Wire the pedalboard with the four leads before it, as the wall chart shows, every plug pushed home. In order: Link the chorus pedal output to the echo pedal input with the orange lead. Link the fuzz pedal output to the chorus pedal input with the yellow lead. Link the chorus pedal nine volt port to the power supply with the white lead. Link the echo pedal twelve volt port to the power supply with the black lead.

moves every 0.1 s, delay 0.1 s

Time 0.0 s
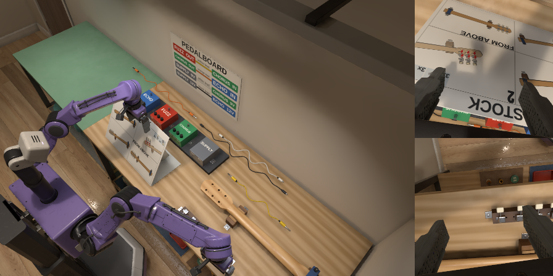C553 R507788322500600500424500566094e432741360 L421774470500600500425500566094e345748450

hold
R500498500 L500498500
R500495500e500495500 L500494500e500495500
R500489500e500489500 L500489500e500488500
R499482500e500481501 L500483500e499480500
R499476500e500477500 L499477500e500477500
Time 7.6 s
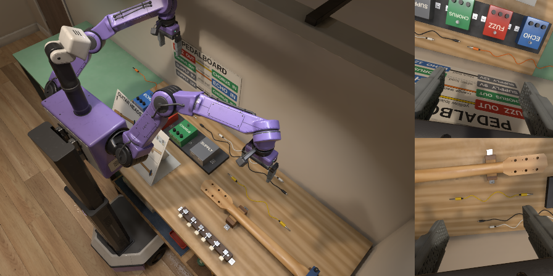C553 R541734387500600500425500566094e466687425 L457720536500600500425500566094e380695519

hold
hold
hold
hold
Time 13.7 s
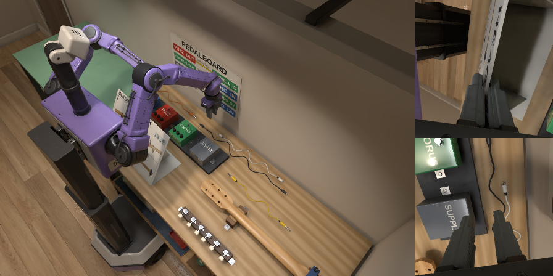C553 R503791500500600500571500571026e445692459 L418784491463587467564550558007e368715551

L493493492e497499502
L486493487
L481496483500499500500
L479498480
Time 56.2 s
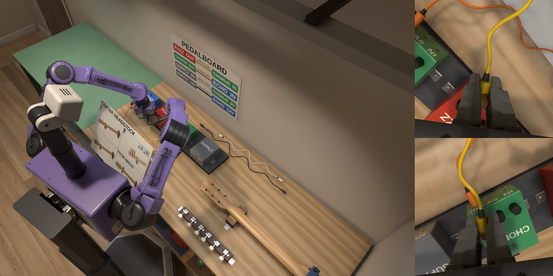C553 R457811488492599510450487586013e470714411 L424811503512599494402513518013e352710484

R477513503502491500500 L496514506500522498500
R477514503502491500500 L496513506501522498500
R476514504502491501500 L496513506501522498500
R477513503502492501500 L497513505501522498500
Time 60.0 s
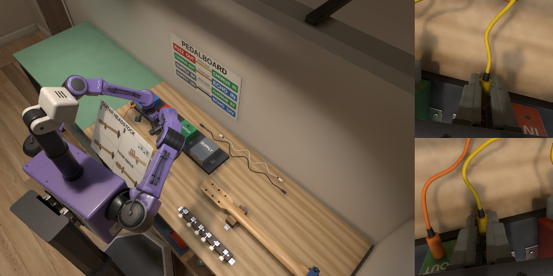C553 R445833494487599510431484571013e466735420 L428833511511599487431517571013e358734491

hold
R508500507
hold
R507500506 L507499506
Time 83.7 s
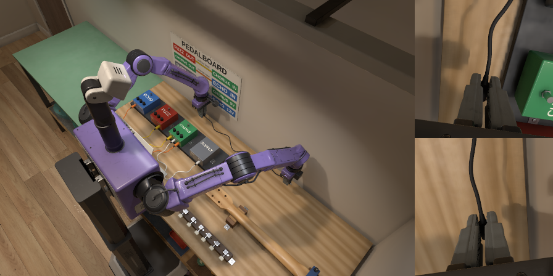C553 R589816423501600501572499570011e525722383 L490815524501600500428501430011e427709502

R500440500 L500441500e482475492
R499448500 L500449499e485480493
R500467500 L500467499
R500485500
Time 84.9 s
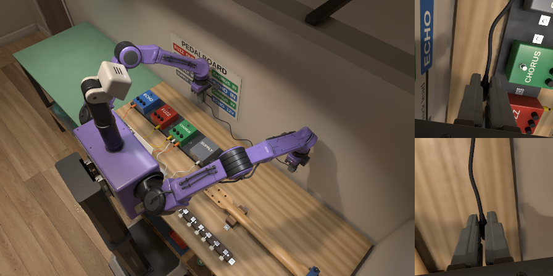C553 R589791423500600500572500570011e521710380 L490790524500600500428500430011e419698499

R497497500 L496498500 B463498550
R493494500 B455498561
L492497499500499499500 B452497564
R497498500 B455497561
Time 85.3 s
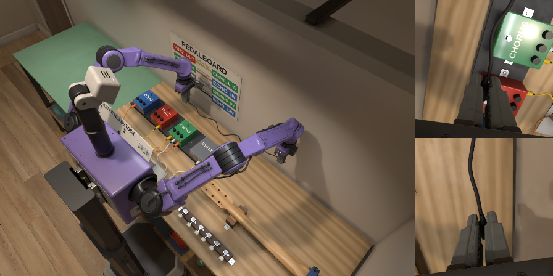C553 R576791437500600500563500578011e513711386 L465791525500600499437500422011e397698491

B463498549
R505504500 B476499530
L506501501
R505503500 L506502501500501501500
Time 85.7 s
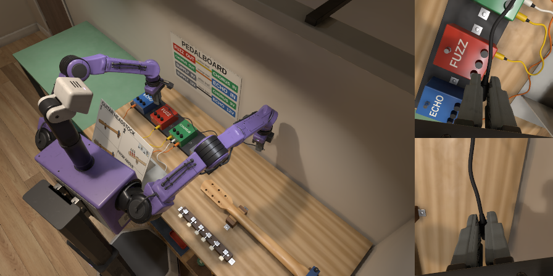C553 R556790450501600500550499586011e502711391 L433790520501600500450500413011e372698478

hold
hold
hold
hold
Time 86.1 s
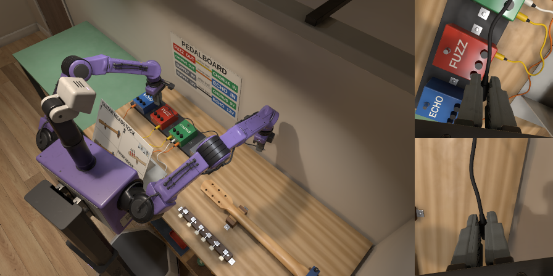C553 R557791450500600500550500586011e503711390 L435791521500600499450499414011e373698477

hold
hold
L501500501
hold
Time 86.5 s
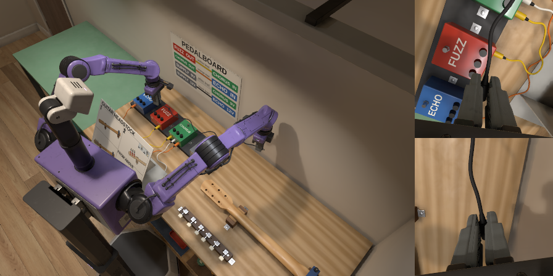C553 R556790450500600500550500586011e502710390 L434790520500600500450500414011e373698477

hold
R499499499
hold
hold
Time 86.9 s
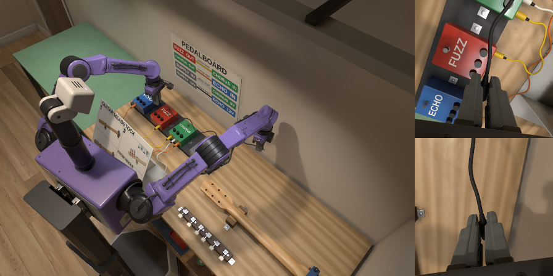C553 R556790450500600500550500586011e503711391 L434790521500600500450500414011e373698477

R491500498500496500500 L495500499500505500500
R481500496500493500500 L488500497500511500500
R470499493500488500500 L480499496500517500500
R464498492500486500500 L475500495500520500500
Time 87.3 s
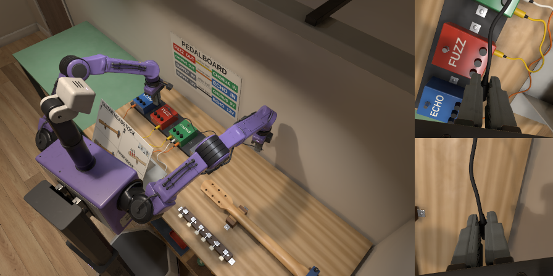C553 R554791450500600500547500588011e502708389 L433791521500600500445500417011e371698477

R461499492500485500500 L474500496500522500500
R460501493500485500500 L475502498500522500500
R460503495500484501500 L477503500500522500500e474500508
R460504497500484501500 L477504502499522501500
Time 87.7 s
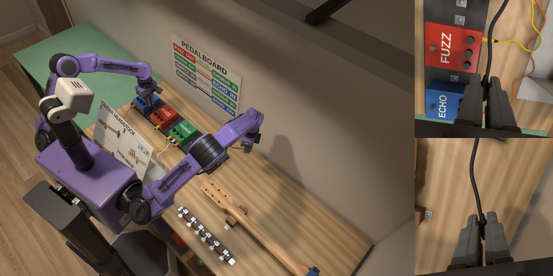C553 R541791447501600501531499595011e498700384 L424791519501600500425500434011e362695479

R461505500499484501500 L478505504500522501500
R461506501499485500500e493492495 L478506506500522500500
R461507503500485500500 L480508509500522500500
R461509504500484500500 L481509510500523500500
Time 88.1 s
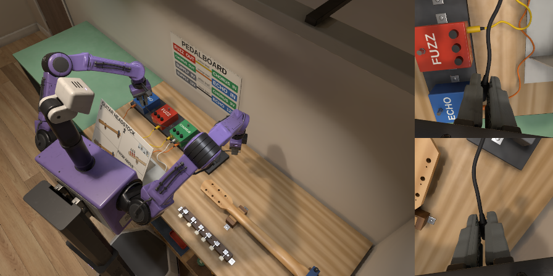C553 R527792446500600500511500599011e494695381 L416792520500600500410500457011e354696482

R462510506500484501500 L482511512500523500500
R463512507500484501500 L483512514500522500500
R463514509500484501500 L484514515500522500500e485516514
R464515510500484500500 L485515516500522501500e486518514
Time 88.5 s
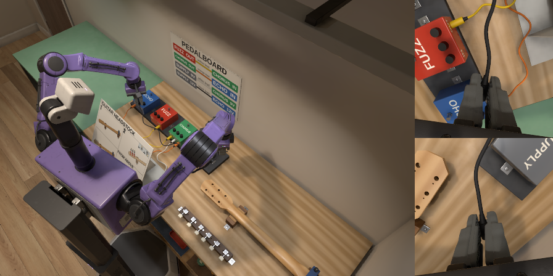C553 R513796448500600500491500600011e492693382 L409796524500600499401500484011e347700485

R465517511500485500500 L486517517500522500500
R466518511500485500500 L487518518500522500500
R467519512500485500500e498508516 L487519518500522500500
R468519511500484500500e498509517 L488519517500523500500
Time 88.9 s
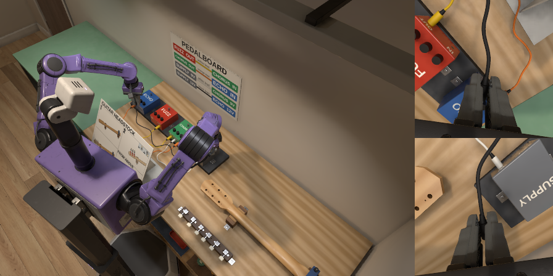C553 R500802452500600500472500596011e490694388 L404802530500600499401500511011e343707490

R468520511500484501500 L488520517501523500500
R468521511501484501500 L488521516501522500500
R468522510501484500500 L488522516501522500500
R468523509501485500500 L487523514500522500500
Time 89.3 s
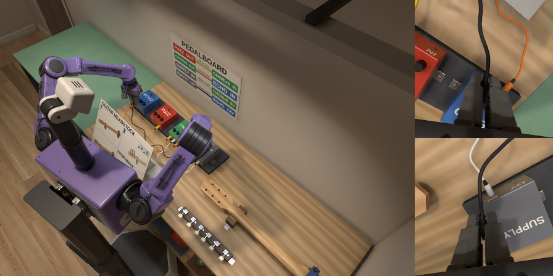C553 R489809456500600500454500589011e489697394 L400809537500600499408500539011e340714494

R469523508500485500500 L486524513500522500500
R471523507500485500500 L487523511500521500500
R475519505500487500500 L489520509500518500500
R481515503500490500500 L491515507500514500500
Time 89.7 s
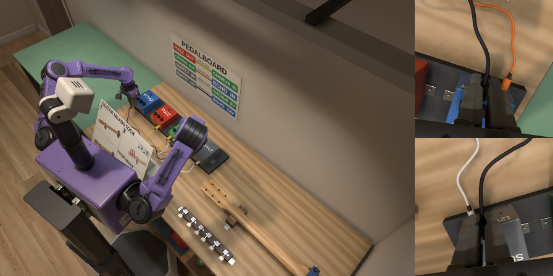C553 R477818459500600500438500578011e485701402 L395818541499600499422500562011e338721497

R489508502500494501500 L495508504e494510502
R495504500 L498503501501504500500e495506501
Le498503501
hold
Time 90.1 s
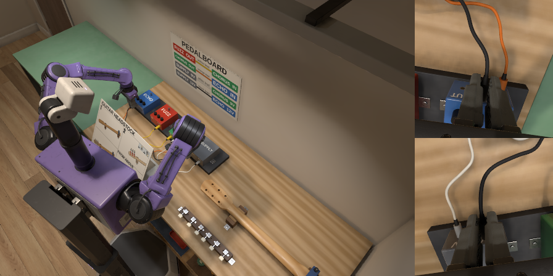C553 R472822460500600500431500572011e484704406 L393822543499600500430500572011e337725498

hold
hold
hold
hold
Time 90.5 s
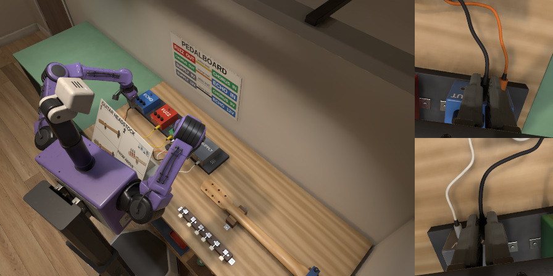C553 R472822460499600500431500572011e484704406 L393822543499600500431499572011e337725498

hold
hold
R500501500 L500501500500500499500
R501509501 L499509500499499499500
R501518502501499499500e501512509 L498518499
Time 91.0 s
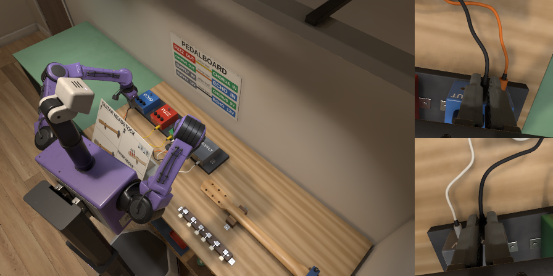C553 R472822460499600500431500572011e484704406 L393822543500600500431500572011e337725498

R501525502 L498524499
R500525502 L499524500
R501519502500500500500 L500519502
R502512502 L502512502
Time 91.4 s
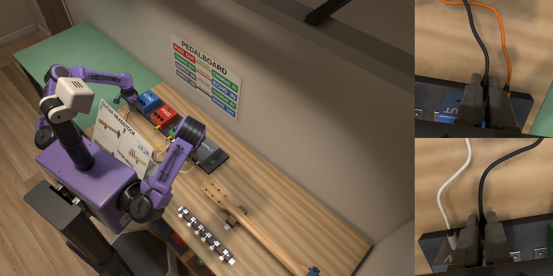C553 R473830461500600500430500571011e484708409 L392830543500600499430501572011e338728499

R503505503 L503505503
R504502504 L505501504
R505500505 L505500505
R506500505 L506500506
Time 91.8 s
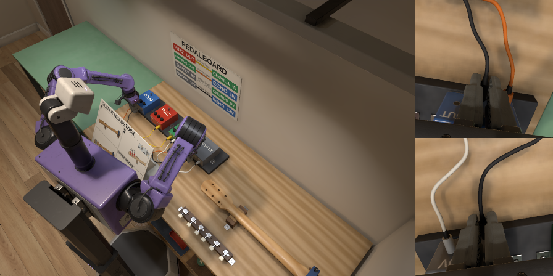C553 R474832462500600500430500571011e484711411 L393832545500600499430501572011e340730500

R507500506 L506500506
R508499507 L508500507
R509499509 L509500508
R510499510 L510500509
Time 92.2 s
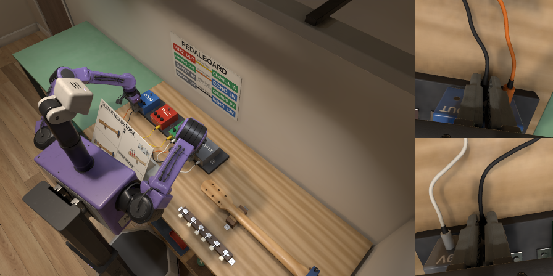C553 R475832463499600499430500571011e485713411 L395832546499600498430501572011e343732500

hold
R508499508
L506500505
hold
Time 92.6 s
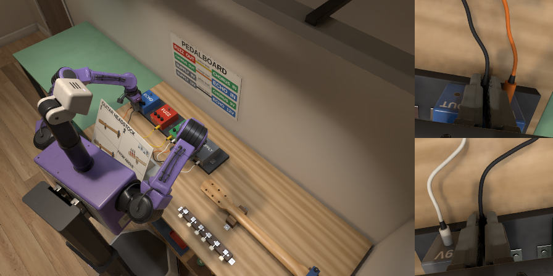C553 R476832464499600499430500571011e486714411 L396832547499600498430501572011e345732500

hold
R503499503 L503500502
R500499500 L500500499
R499499499 L499500498
hold
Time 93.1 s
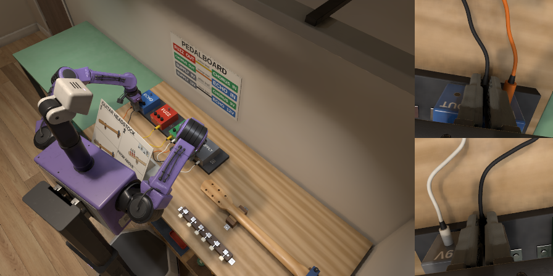C553 R476832464500600500430500572011e486713411 L396832547500600499430500572011e344732500

hold
hold
R501499500 L501500500
R501499501500500500510 L502500501500500500510
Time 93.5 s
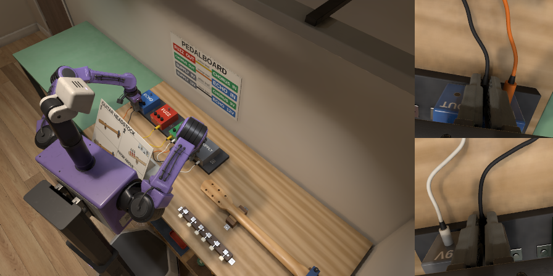C553 R476833464500600500430500572011e485713411 L396832547500600499430501572011e343731500

hold
R501500501
hold
R500498500 L500497500
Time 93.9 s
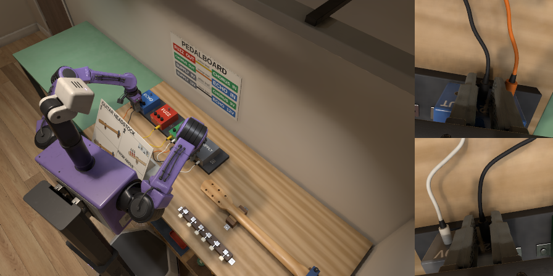C553 R476832464500600500430500572021e485713411 L396832547500600499430501572021e344732500

R499486499 L499486499
R499472499 L499472498e490487497
R500458498e503476480 L499457494499503500500e485480494
R502453498500500500506e504475477 L501449489497507500506e484478493
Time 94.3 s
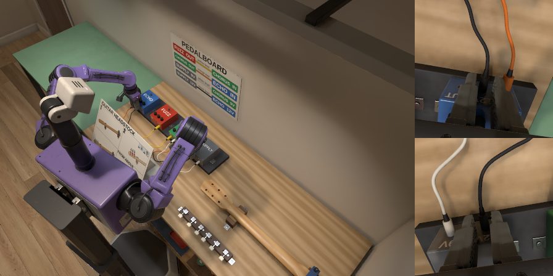C553 R476826464500600500430500572021e485710410 L396827547500600499430501572021e342729500

R504459498e504479478 L503452479495514500500e485480492
R507470498500500500504e504485483 L505460471492520500510
R509478498 L506468465490524501500
R510480498500500500505 L507469464490525501504
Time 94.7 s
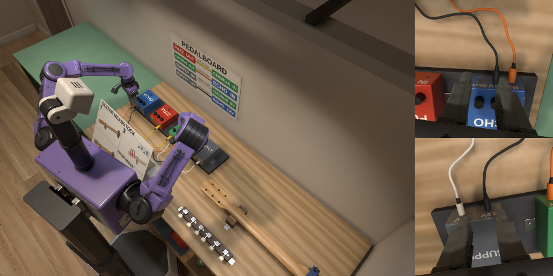C553 R478813463500600501430500572031e486702402 L397810539500600493444506583032e336722497

R510480498 L507469463490525501500
R509480497499500500505 L506468463490526500505
R509479497 L506469462490526500500
R509480498500500500505 L505469463490526500505e499492496
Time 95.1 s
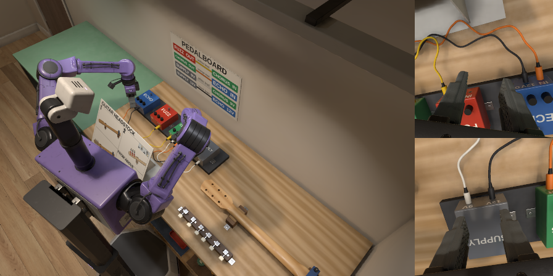C553 R481805463500600500430500572041e488699397 L399799526496598482472516595041e334718495

R510481499 L505470463490526501500e501493497
R510482498 L506470463489526501500
R510482498 L506470462489526501500
R510483497 L506471462490525500500
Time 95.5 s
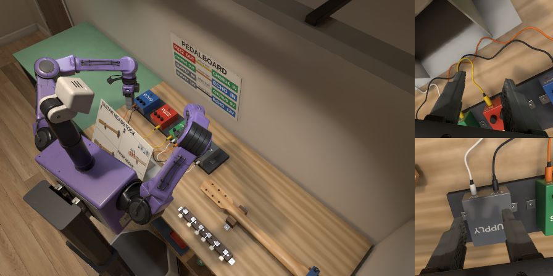C553 R485798462500600501430500572046e489696393 L401788513488596474503527596046e334714493

R510484497 L505471461490525500500
R510484498500500500504e505498490 L506472461490526500504
R510486498 L506473460489526501500
R511488498 L506475460490526501500
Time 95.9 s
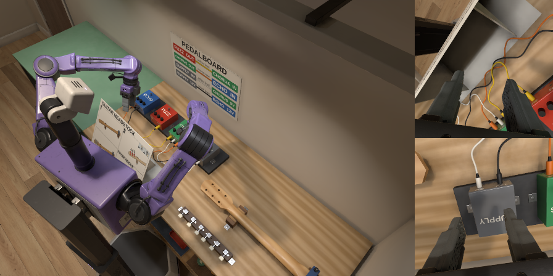C553 R488793461500600501430500572050e490695389 L403778499479592468532538587050e336710492

R511491497 L506478460490525501500
R511493497 L506481461490524500500e513493496
R509496498 L505485466492520500500e512496498
R507498499 L504490474494515500500
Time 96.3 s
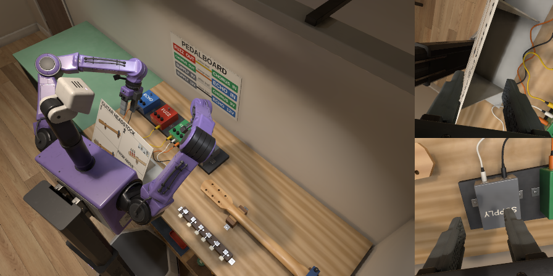C553 R492789460500600501430500572050e491694386 L405770485468588466556547568050e341706490

L502495485496509500500
L501498493
hold
hold
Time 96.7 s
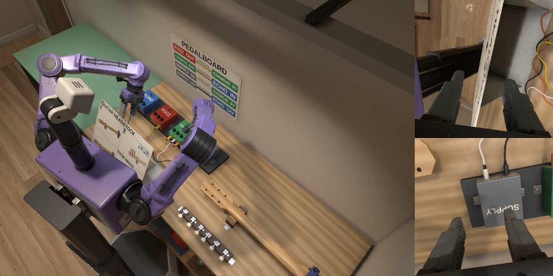C553 R494789460500600501430500572050e492695386 L406768480464587465563550560050e344705489

L497510498500500500496
L494521495500500500490
L491531492
L489532490500499500496
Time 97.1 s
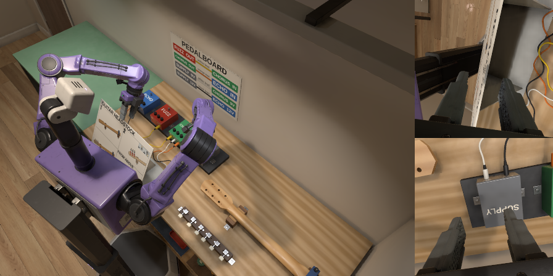C553 R494789460500600501430500572050e492695386 L405773479464587465563550560040e343707490

L489529490
L491523491
L494514494
hold
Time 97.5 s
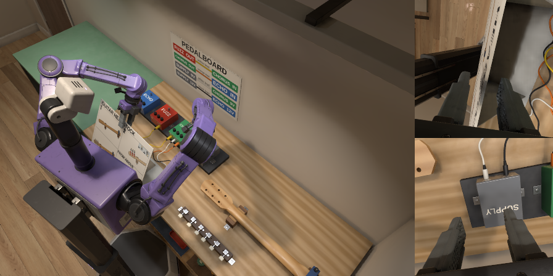C553 R493789460500600501430500572050e492695386 L401783475464587465562550560036e341711492

hold
L500500500500500500464
hold
hold
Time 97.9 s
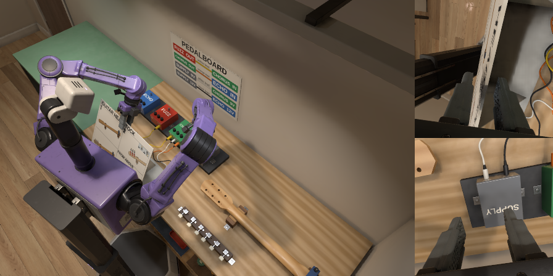C553 R493789460500600501430500572050e492695386 L401784475464587465562550560013e340712493

hold
hold
hold
L505500504501501501500
L510499508
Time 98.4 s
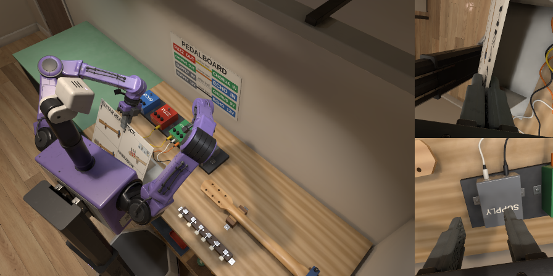C553 R493789460500600501430500572050e492695386 L401784475464587465563550560007e340712493

L515499512e516502502
L517499514
L516500515501500500500
L514500514
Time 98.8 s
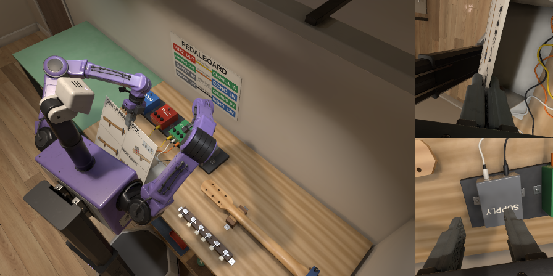C553 R494789460500600501430500572050e492695386 L406783479463586465563550559007e345712493

L513500513501501500500
L513499512
L512500511
L510500509
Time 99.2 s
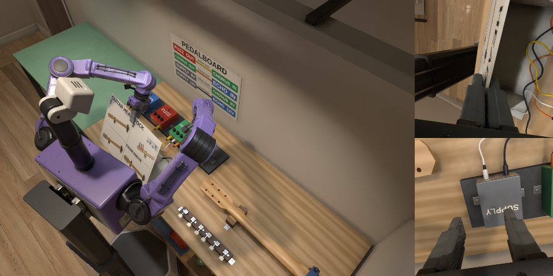C553 R493789460500600501430500572050e492695386 L411783484463586466564550558007e350713494

L506501506
hold
hold
hold
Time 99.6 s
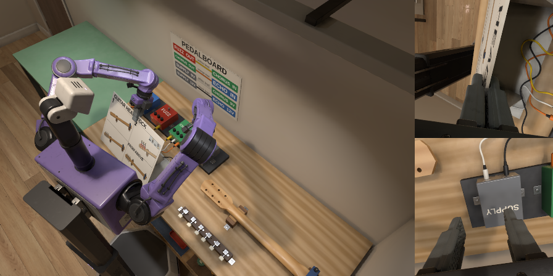C553 R493789460500600501430500572050e492695386 L413783486463587466564550558007e353713494

L500501501
L500501501500500501537
hold
hold
R500500500
